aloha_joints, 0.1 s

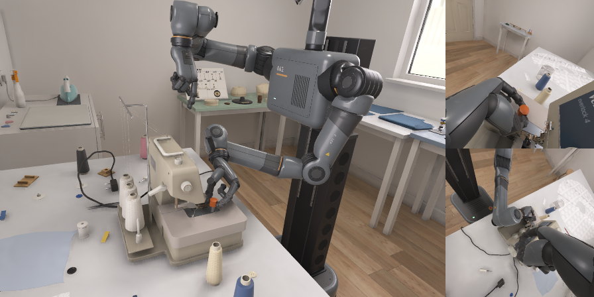R joints 84 52 -53 108 98 -101 -30, 520 -89 1123, 22 -52 -83, -16 82 -55, 0, tips 35 77 95, 30 110 121, 6 40 65, -13 38 60. L joints 10 -3 -36 90 -51 -115 171, 508 168 863, 70 37 -60, 59 -79 20, 6, tips 17 -31 123, 25 -62 125, 6 -45 64, -14 -43 56. Torso joints 644. Base. Camera 849 767 1312, -47 -79 -38, -87 49 6
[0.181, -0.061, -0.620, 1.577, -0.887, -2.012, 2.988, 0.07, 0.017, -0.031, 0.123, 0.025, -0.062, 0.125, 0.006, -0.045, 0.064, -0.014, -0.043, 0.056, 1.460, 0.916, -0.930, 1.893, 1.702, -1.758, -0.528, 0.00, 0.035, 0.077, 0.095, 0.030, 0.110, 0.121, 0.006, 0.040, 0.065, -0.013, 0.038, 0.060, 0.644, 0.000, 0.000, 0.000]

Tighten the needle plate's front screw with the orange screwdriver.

[0.167, -0.043, -0.629, 1.607, -0.884, -1.991, 2.963, 0.00, 0.020, -0.043, 0.120, 0.024, -0.051, 0.121, 0.006, -0.045, 0.064, -0.014, -0.043, 0.056, 1.461, 0.914, -0.930, 1.894, 1.702, -1.758, -0.525, 0.00, 0.035, 0.077, 0.094, 0.029, 0.110, 0.121, 0.006, 0.040, 0.065, -0.013, 0.038, 0.060, 0.644, 0.000, 0.000, 0.000]
